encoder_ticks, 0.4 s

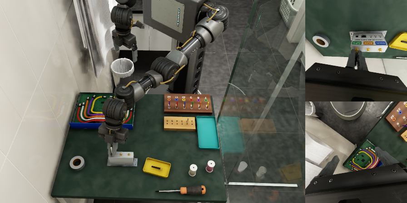R joints 142 -8 -129 101 -34 43 -158, 456 12 236, 0 0 -100, 0 100 0, 110. L joints 73 -2 -7 27 23 -79 5, 821 279 92, 36 15 -92, -39 92 0, 8. Torso joints 655. Camera 1111 763 1077, -47 -42 -77, -66 75 0
3663,1961,581,3196,1658,2534,250,110,2876,2024,1964,2360,2310,1151,2107,8,655

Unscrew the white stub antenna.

3664,1962,582,3197,1658,2534,251,110,2912,2015,1952,2282,2317,1176,2180,0,655
